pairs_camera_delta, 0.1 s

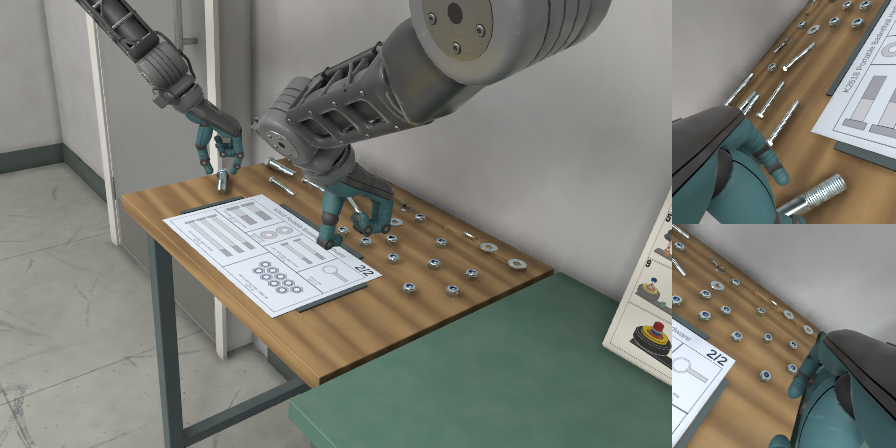R 22 26 907, -6 89 46, 79 -24 57, 22, tips 16 21 106, 17 73 108, 6 43 74, -10 40 66. L -228 -112 1339, -6 88 47, -99 0 -12, 18, tips 15 -24 125, 15 -69 125, 6 -43 74, -10 -40 66. Base. Camera 568, 5 -89 -46

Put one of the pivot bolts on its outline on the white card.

R: position x=+0 y=+0 z=+0 grip=+1 thumb thumb_x=+0 thumb_y=+0 thumb_z=+0 index index_x=+0 index_y=+0 index_z=+0 middle middle_x=+0 middle_y=+0 middle_z=+0 ring ring_x=+0 ring_y=+0 ring_z=+0 | L: position x=+1 y=+5 z=+2 grip=+1 thumb thumb_x=+0 thumb_y=+0 thumb_z=+0 index index_x=-1 index_y=-1 index_z=+1 middle middle_x=+0 middle_y=+0 middle_z=+0 ring ring_x=+0 ring_y=+0 ring_z=+0 | base forward=+0 left=+0 turn_left=+0.0
